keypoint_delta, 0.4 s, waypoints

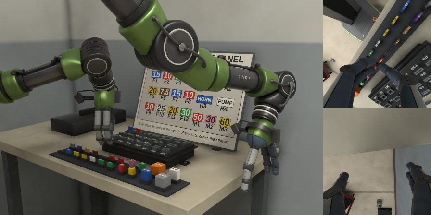R 239 371 844, 0 100 0, 66 0 75, 126, tips 0 -75 146, 12 74 147, -12 74 147. L -154 297 951, 0 100 -8, 14 8 99, 6, tips 0 12 145, 12 -12 147, -12 -11 147. Base. Camera 376, 0 22 98, 100 1 0

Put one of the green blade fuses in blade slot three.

R500500500500500500500500500 L489532484497502494508498485t500500500i500500500m500500500 B500500500
